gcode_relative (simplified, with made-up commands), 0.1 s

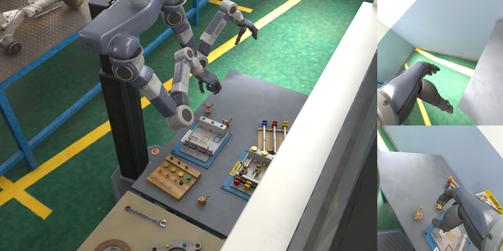R 294 124 162, 0 -1 -100, 95 31 0, 42, tips 15 18 124, 24 75 126, 6 75 125, -10 40 66, -21 39 59. L 360 522 221, 0 0 -100, -67 -74 0, 96, tips 15 12 123, 21 -106 124, 4 -106 125, -13 -107 122, -28 -104 102. Base. Camera 747 -1220 1358, -27 65 -71, 93 37 -2

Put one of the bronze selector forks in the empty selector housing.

T1 G91 G1 X-0.7 Y0.7 Z-18.1 A0.0 B0.0 C0.0 S41.6
